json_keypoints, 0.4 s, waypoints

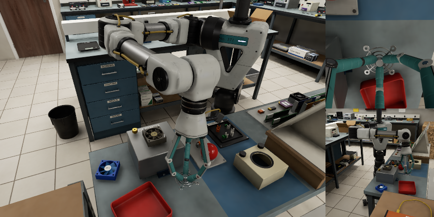R 586 49 62, 16 5 -99, 90 39 17, 12, tips 0 -12 199, 10 6 199, -11 6 199. Camera 924 178 531, -71 -43 -56, -51 86 0
{"arm": {"points": [566.0, 42.8, 180.3, 571.3, 42.4, 59.4, 599.9, 54.9, 64.7], "thumb": [0.0, -12.5, 199.0], "index": [10.3, 5.8, 198.9], "middle": [-10.9, 6.1, 199.0]}}

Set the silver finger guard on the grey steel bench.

{"arm": {"points": [585.4, 51.0, 135.4, 576.7, 47.1, 15.3, 595.0, 55.1, 15.4], "thumb": [0.0, -6.2, 197.1], "index": [1.6, 0.8, 195.8], "middle": [-2.9, 0.1, 196.0]}}
